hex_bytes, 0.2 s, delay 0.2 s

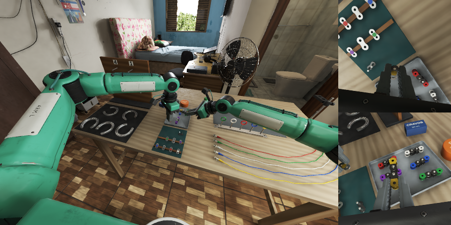R 117 420 517, -67 60 45, 55 -1 83, 14. L 1 415 462, -2 100 -1, -45 0 89, 13. Camera 517, 0 63 78, 100 0 0

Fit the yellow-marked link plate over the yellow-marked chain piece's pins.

7FD8027FD800800800FFF6F98FB79980E806B90FFF
